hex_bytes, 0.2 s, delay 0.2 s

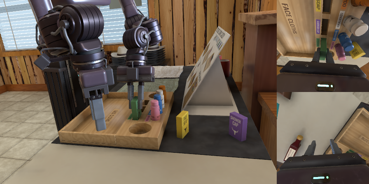R -110 209 445, 0 100 0, -34 0 94, 49. L -33 261 633, -9 94 -33, 96 0 -26, 17. Base. Camera 341, -3 33 95, 100 9 0

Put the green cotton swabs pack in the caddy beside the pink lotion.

8008008008008008008D381D7F984A800800800DD5800800800
